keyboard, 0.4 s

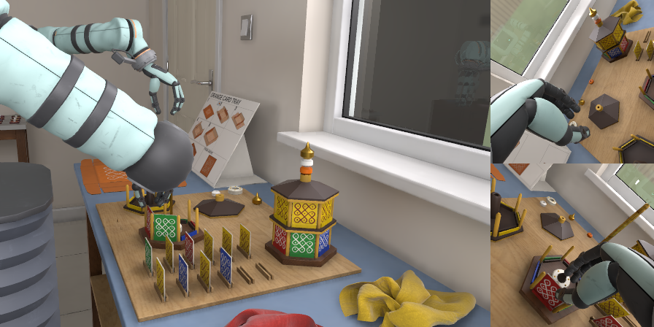R -193 315 883, -6 99 16, 83 -4 55, 21, tips 13 23 105, 18 57 105, 3 56 106. L -193 143 1078, 0 100 0, -100 0 0, 23, tips 13 -21 105, 18 -57 106, 4 -57 105. Base. Camera 415, 1 25 97, 100 -3 0

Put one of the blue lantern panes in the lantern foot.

R> d50 r36 s55 k6 e7 l2 z3 L> x1
